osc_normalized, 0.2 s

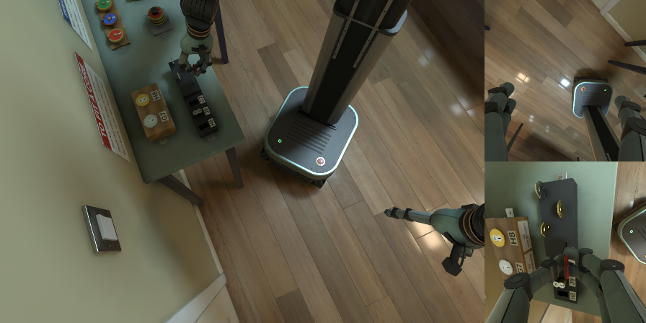R 319 -378 107, 23 -18 -96, -76 57 -29, 0, tips 0 -6 145, 12 6 146, -12 6 146. L 470 326 221, 0 0 -100, 0 -100 0, 126, tips 0 75 145, 12 -74 147, -12 -74 147. Base. Camera 668 32 863, -21 -18 -96, -49 87 -5

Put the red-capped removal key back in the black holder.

[0.002, -0.002, -0.052, 0.009, 0.008, 0.000, 1.00, 0.000, 0.000, 0.000, 0.000, 0.000, 0.000, 0.000, 0.000, 0.000, 0.000, 0.000, 0.000, 0.000, 0.000, 0.000, -1.00, 0.000, 0.000, 0.000, 0.000, 0.000, 0.000, 0.000, 0.000, 0.000, 0.000, 0.000, 0.000]
